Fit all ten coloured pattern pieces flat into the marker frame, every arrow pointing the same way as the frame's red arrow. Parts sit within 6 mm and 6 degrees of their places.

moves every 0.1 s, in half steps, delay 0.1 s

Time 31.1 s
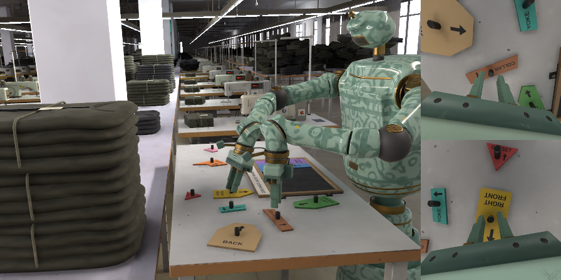C513 R514621571467594488461498592019e566550638 L546612513500600499539500592028e613561487

hold
R502494500
R502482500
R502464502500498500500
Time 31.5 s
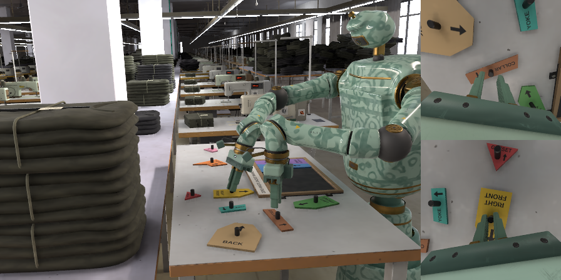C513 R514620571467594488461498592012e566550638 L546612513500600499539500592028e613561487

R505446505500494500500
R514442511500482500500
R528454517500466500500
R542474527500448500500
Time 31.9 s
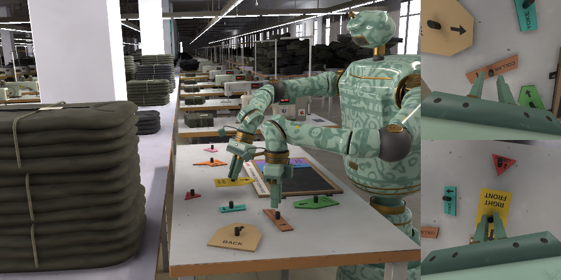C513 R517609572468594485452498588012e564544643 L546612513500600500539500592028e613561487

R557488536500432500500
R566496543500418500500
R573498549498410500500
R577500549498408498500
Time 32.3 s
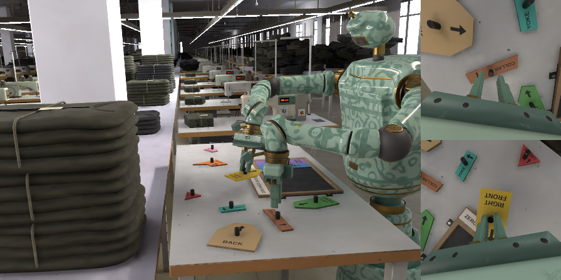C513 R529607581480594471413497550012e562541661 L546612513500600499539500592028e613561487

R579500552500406498500
R576500553500406500500
R578500556500406500500
R580500558502406498500
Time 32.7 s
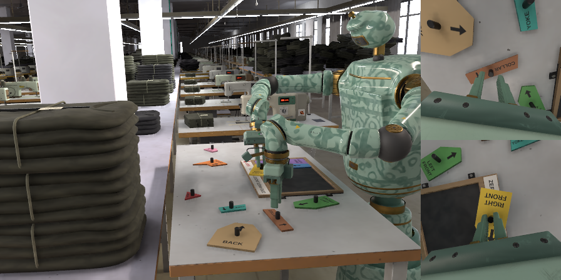C513 R546607592505594465402498481012e563540677 L546612513500600500539500592028e613561487

R578500557502406498500
R575502559500406498500
R575502561500406498500
R575502563502406500500
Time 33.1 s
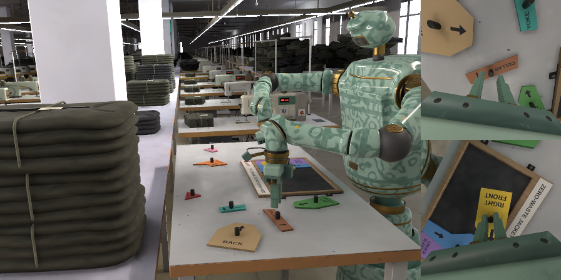C513 R563607604526594478438499421012e565538684 L546612513500600499539500592028e613561487

R573500561502406500500
R569500560502408498500
R563500559502414498500e500470488
R554506552502426500500e500472488
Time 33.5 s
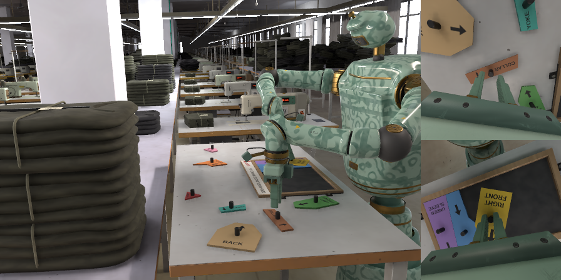C513 R578607618534594500503499400012e566533685 L546612513500600499539500592028e613561487

R542512539502442500500
R530522527502458500500
R516532515500478500500
R507532505500490500500
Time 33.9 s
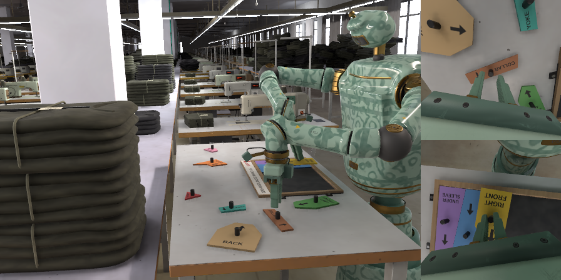C513 R587611625531594515542500409012e565530683 L546612513500600499539500592028e613561487

R504524503
R500512500
R500504500
hold
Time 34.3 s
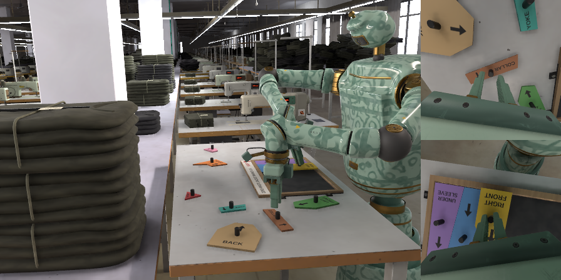C513 R587615626531594516544501410012e565533682 L546612513500600499539500592028e613561487

hold
R502502500 L502502500
R502506500 L502506500
R500510502 L502512500
R500510502 L504516501
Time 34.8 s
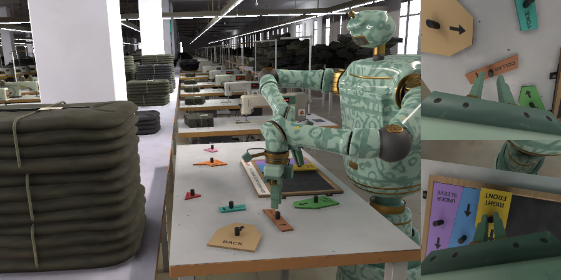C513 R587616626531594516544500410012e565533682 L546613513500600499539500592028e613562487

R500510500 L506522501
R500510500 L506526499
R502506502 L502524498
R501504504 L502520500
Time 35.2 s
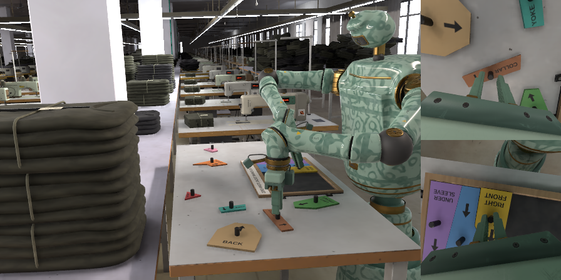C513 R587619626531594516544500410012e565535681 L547618513500600499539500592028e614564487

R501504504 L502512500
L502506498
R502500500
R502500500 L502500500
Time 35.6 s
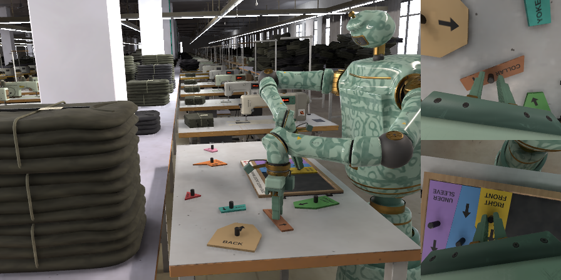C513 R587620626531594516544501410012e565535682 L547621513500600499539500592028e614566488

hold
hold
R502500500500500500515 L502498500500500500472
hold
hold
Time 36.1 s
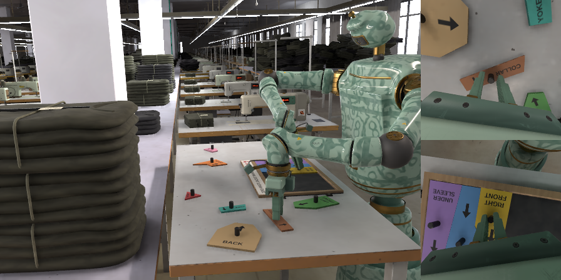C513 R587620626531594516544501410027e565535682 L547621513500600499539500592013e615566487

L500500500
R500498500 L500498500
R500490500 L500488500
R500480502 L502474502
R499464506500504500500 L501454504500496500500
